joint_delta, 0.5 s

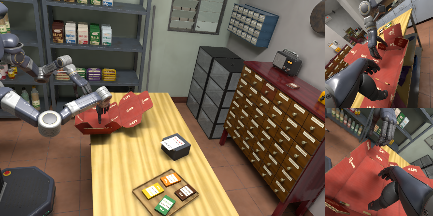R joints 23 74 -72 62 96 -76 -54, 560 -47 893, -1 -2 -100, 5 100 -2, 85, tips 15 -3 125, 21 96 125, 4 97 126, -13 97 121, -28 98 106. L joints 56 47 -67 118 56 -78 -2, 455 116 936, 14 -11 -98, -71 68 -18, 64, tips 15 -7 124, 21 -86 125, 4 -87 125, -13 -88 122, -28 -89 109. Torso joints 529. Base. Camera 506 -1276 1727, 28 81 -51, 96 -24 15

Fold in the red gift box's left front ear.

R484450482453482544446499t500501500i500500500m500500500r500500500l500500500 L716304325639243530574501t500500500i500500500m500500500r500500500 B500500500
